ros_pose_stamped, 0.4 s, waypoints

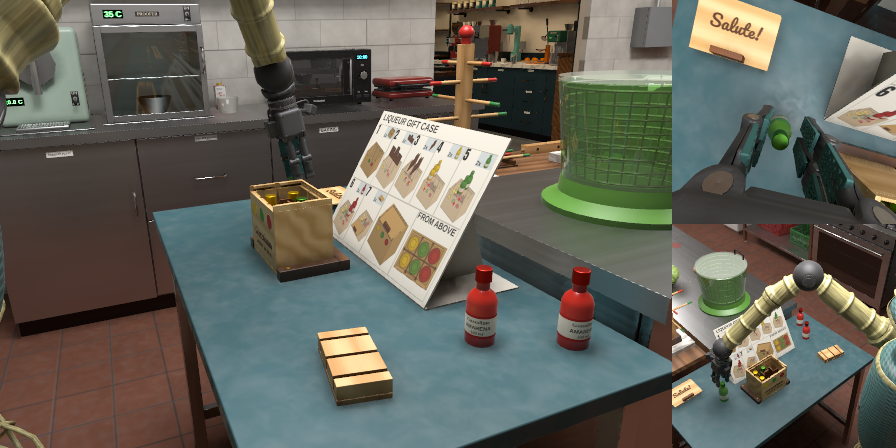R 840 -66 130, 18 -10 -98, -52 -85 -1, 38. Base. Camera -126 -859 417, 77 55 -32, 57 -82 -2
pose: {position: {x: 0.8396, y: -0.0663, z: 0.1299}, orientation: {x: 0.957, y: -0.271, z: 0.100, w: 0.025}}
gripper: {position: 0.0381}
base: {forward: 0.0000, left: 0.0000, turn_left: 0.000}

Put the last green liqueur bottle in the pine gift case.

pose: {position: {x: 0.8394, y: -0.0667, z: 0.1283}, orientation: {x: 0.957, y: -0.271, z: 0.100, w: 0.025}}
gripper: {position: 0.0001}
